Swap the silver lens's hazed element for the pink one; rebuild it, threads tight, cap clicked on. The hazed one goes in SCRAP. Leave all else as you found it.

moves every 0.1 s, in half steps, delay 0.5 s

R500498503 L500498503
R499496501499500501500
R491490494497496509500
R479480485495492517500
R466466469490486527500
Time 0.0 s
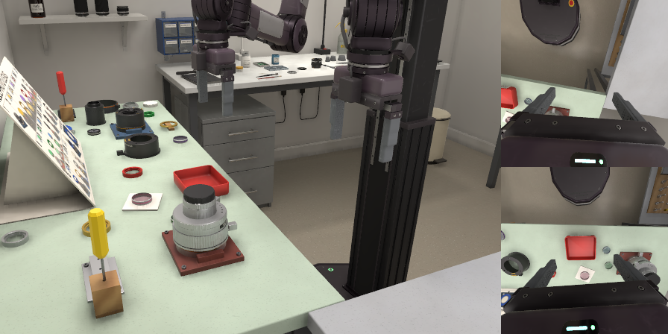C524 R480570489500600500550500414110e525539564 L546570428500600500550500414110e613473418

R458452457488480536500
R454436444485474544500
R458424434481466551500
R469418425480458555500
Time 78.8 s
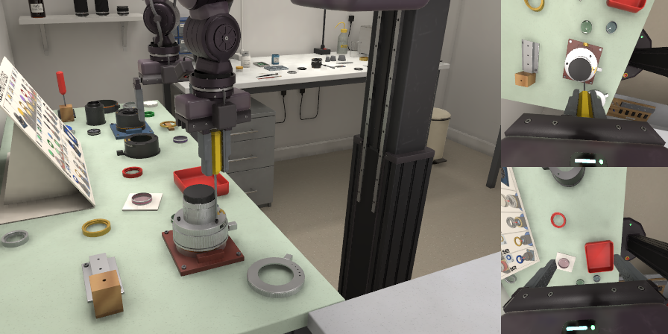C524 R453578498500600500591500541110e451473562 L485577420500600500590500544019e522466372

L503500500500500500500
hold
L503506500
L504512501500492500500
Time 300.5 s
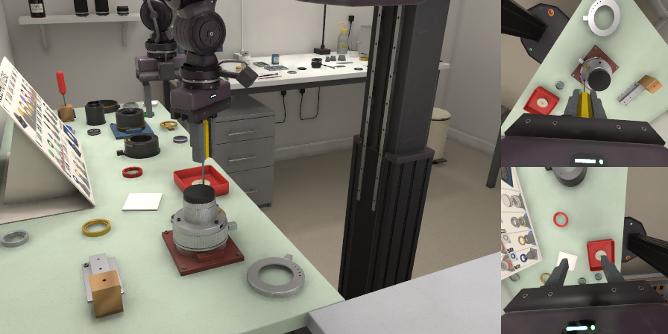C524 R452577497500600500592500540062e451473563 L479578435500600500448500414020e515478379

L500502500500614503500
L499502502502616501500
L499502502500616500500e483470522
L500502503500616500500
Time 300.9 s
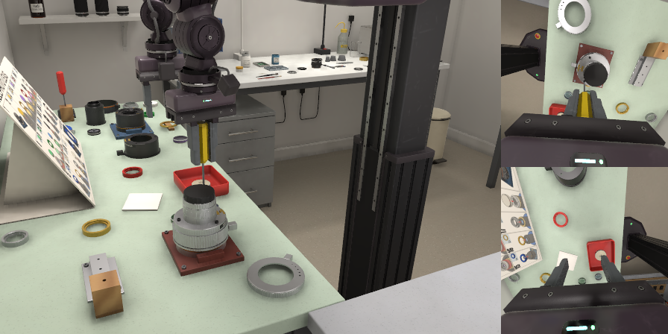C524 R452576497500600500592500540062e451473563 L479579435500600500409500458020e513475380

L500502503500616503500e494488508
L502502504500614503500e499508502
L502502504502614501500e498504503
L503502502502616501500e499504502
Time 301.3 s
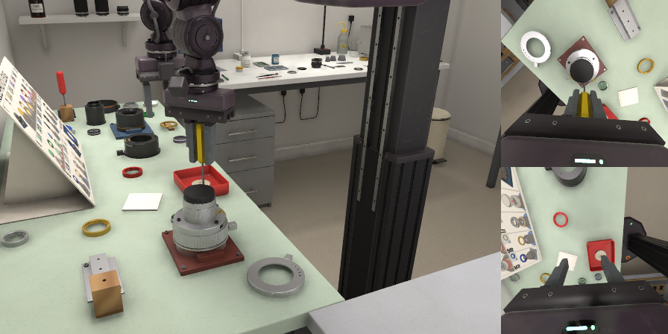C524 R452577497500600500592500540062e451474563 L478579435500600500410500544020e510468383

L503502502502616501500e499502502
L503502502500616500500e498506503
L505502504500616500500e499508502
L506502502502614501500e500498500
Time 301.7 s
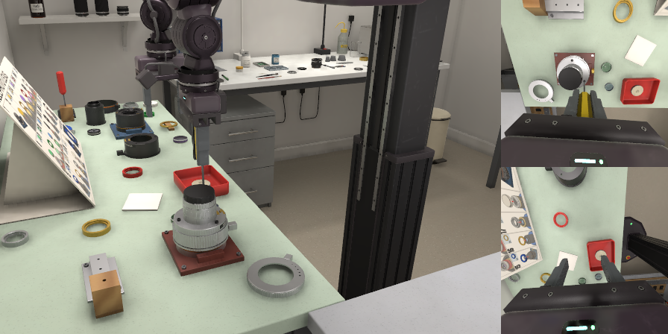C524 R452577497500600500592500540062e451474563 L478579436500600499477501597020e508465385

L506502502502616501500e500504500
L504502501500616500500e498502503
L506502499501606498500e500506500
L506502499502566501500
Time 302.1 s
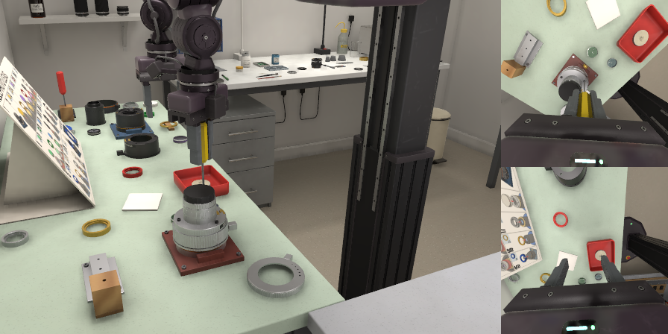C524 R452577497500600500592500540062e451474563 L478579436500600500562500579020e508464386

L504502501502524501500
hold
hold
L503490500500494500500
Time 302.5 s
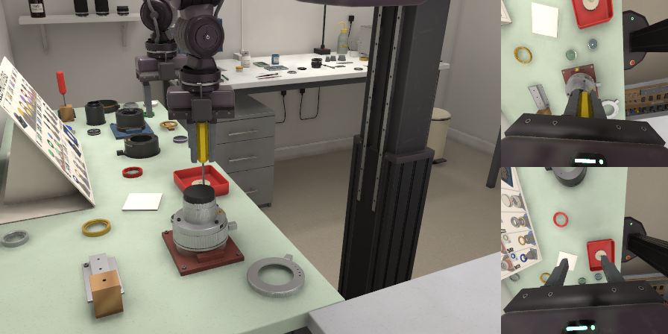C524 R452577497500600500592500540062e451474563 L479579437500600499600500502020e508464386

L503480500500484500500
L500482500501444498500
L500494500501404498500
L500500500500388500500
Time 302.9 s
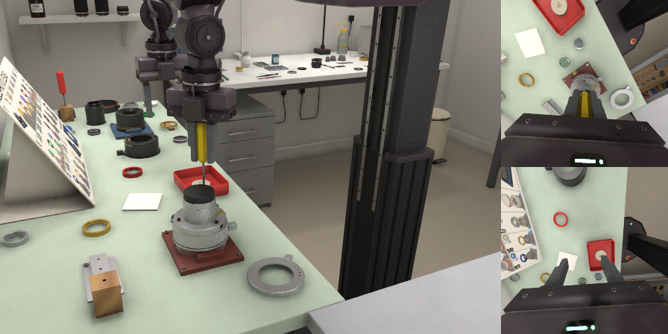C524 R452577497500600500592500540062e451474563 L479579437500600500596500472020e508464386

L500500497499384502500
L500500497499384502500
L500500497500384500500
L501500498500386500500
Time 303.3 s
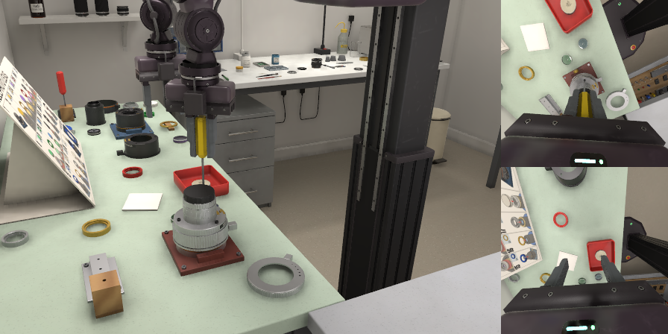C524 R452577497500600500592500540062e451474563 L478577437500600500600500492020e509464384

L502500497499384502500
L504500495499384502500e511524493
L504500495500384500500
L502500497500384500500
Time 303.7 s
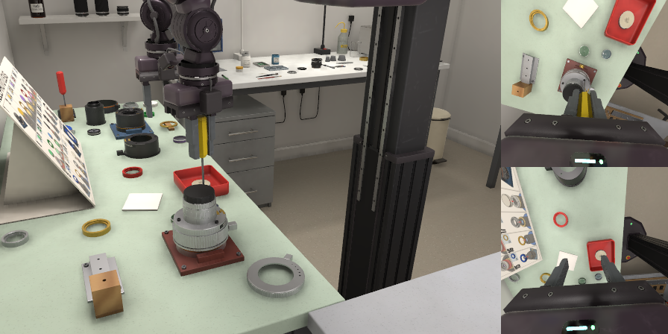C524 R452577497500600500592500540062e451474563 L478577436500600500569500572020e512472381

L505500497500384500500e501504498
L504498498500384500500
L504498498500386500500e501500498
L507500498500384500500e500498500
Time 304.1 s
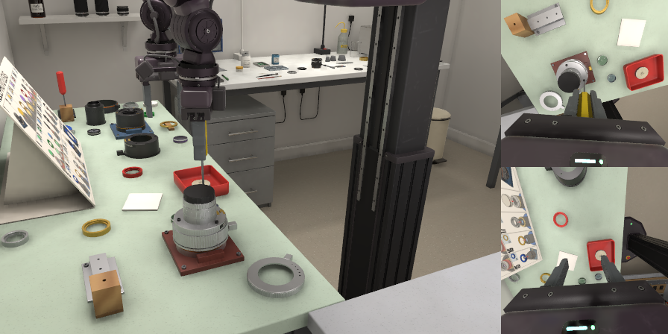C524 R452576497500600500592500540062e451473563 L478577436500600500488500599020e514478379

L507500501500384500500e497492500
L506500502500384500500e497496500
L504498501500384500500e501502498
L504498501500384500500e500500500
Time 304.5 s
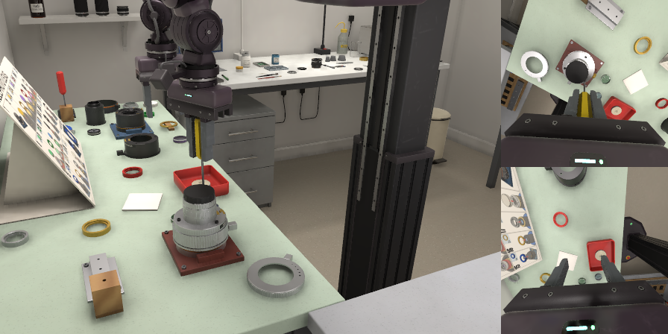C524 R452577497500600500592500540062e451474563 L478577435500600500415500553020e516481378

L504500501500384500500
L506500502500384500500e499502502
L506500502500384500500e498500503
L502498504500384500500
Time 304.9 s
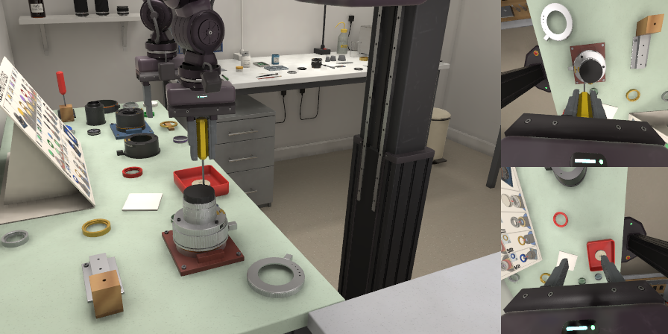C524 R452577497500600500592500540062e451474563 L479577435500600500406500467020e516480378

L502500504500392500500e506522499
L503500500500434500500
L503500500500478500500
L503498500
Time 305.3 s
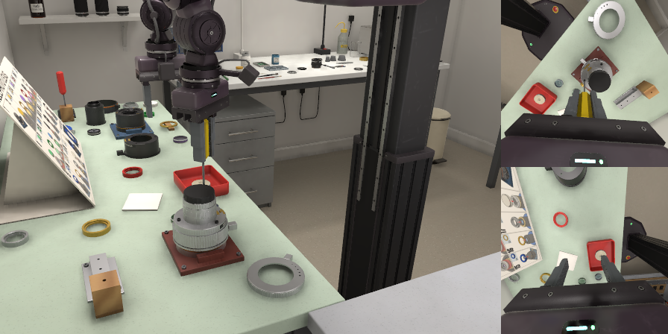C524 R452577497500600500592500540062e451474563 L479578435500600500466500406020e516481378

hold
hold
L503506500
L503512500499508502500
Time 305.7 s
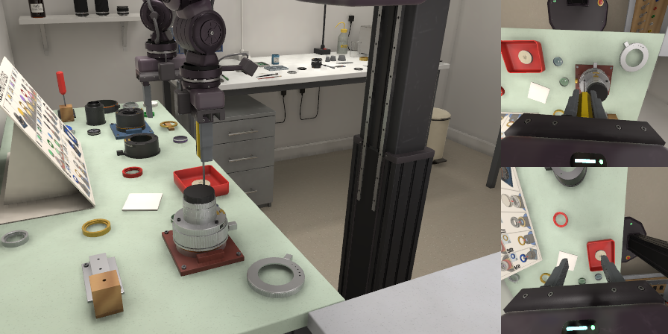C524 R452577497500600500592500540062e451474563 L479578436501600500538500407020e517484378

L503510500499548502500
L502504497500594500500e490478503
L501502496500614500500
L501502496500616500500
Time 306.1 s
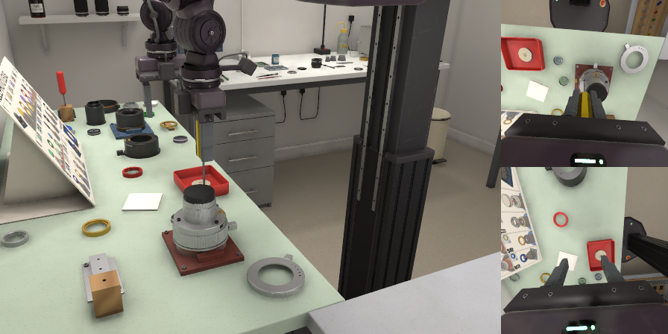C524 R452577497500600500592500540062e451473563 L479578436500600500539500408020e517484378

L500502497500616500500e489476507
L500502497500618500500
L501502498499618502500e486472512
L500502500499616502500
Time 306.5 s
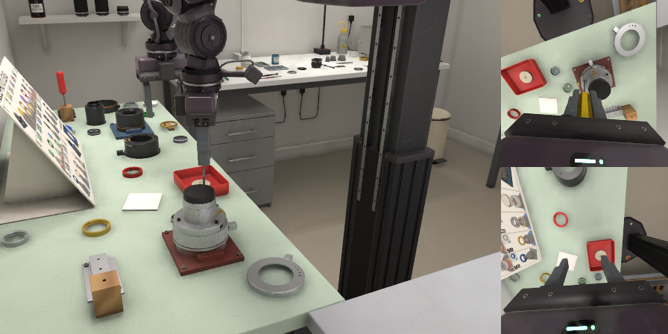C524 R452577497500600500592500540062e451474563 L479579436500600500492500400019e516483379

L498502499500616500500e483468515
L498502499500616500500
L499502502502616501500
L499502502499616502500e483470522
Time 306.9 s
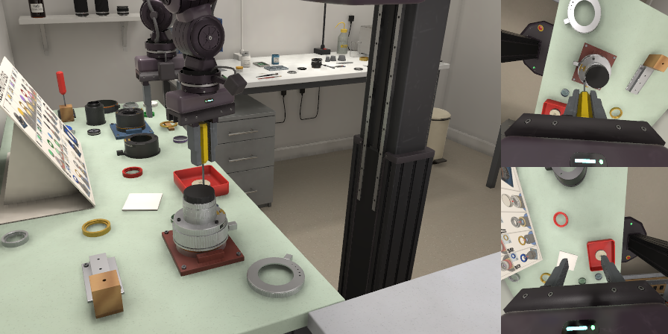C524 R452577497500600500592500540062e451473562 L479579435500600500417500444019e514477379

L500502503500618503500
L500502503502618501500e494490508
L500502503500618500500e496508505
L502502504500616500500
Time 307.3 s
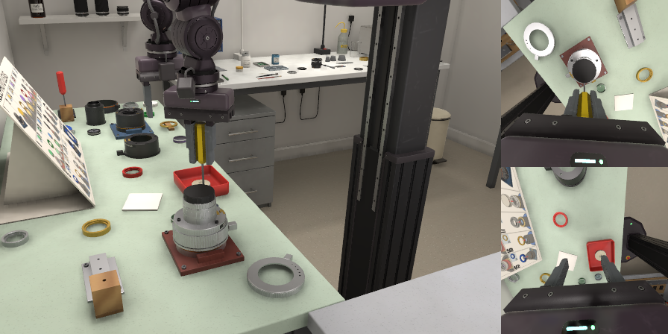C524 R452577497500600500592500540062e451474563 L478579435500600500405500530019e511470382

L503502502502616501500e499504502
L505502504502616501500e501502496
L505502504502616501500e499504502
L505502504502616501500e500504500
